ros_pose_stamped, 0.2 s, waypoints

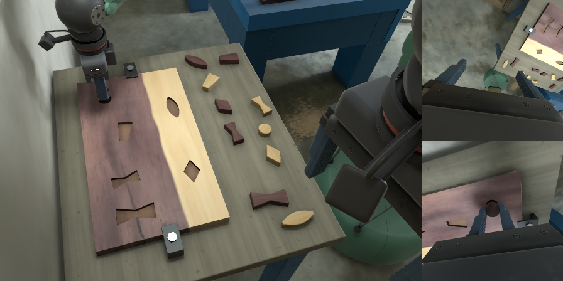R 959 -313 53, 0 0 -100, -19 -98 0, 29. L 840 265 355, 0 0 -100, 0 -100 0, 110. Camera 1041 330 653, -32 -53 -79, -89 46 5
right_pose: {position: {x: 0.9586, y: -0.3133, z: 0.0535}, orientation: {x: 0.996, y: -0.095, z: 0.001, w: 0.000}}
right_gripper: {position: 0.0288}
left_pose: {position: {x: 0.8396, y: 0.2652, z: 0.3552}, orientation: {x: -1.000, y: 0.000, z: 0.001, w: 0.001}}
left_gripper: {position: 0.1100}

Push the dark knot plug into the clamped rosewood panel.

right_pose: {position: {x: 0.9580, y: -0.3130, z: 0.0395}, orientation: {x: 0.996, y: -0.087, z: 0.000, w: 0.003}}
right_gripper: {position: 0.0178}
left_pose: {position: {x: 0.8395, y: 0.2648, z: 0.3558}, orientation: {x: -1.000, y: 0.000, z: 0.000, w: 0.001}}
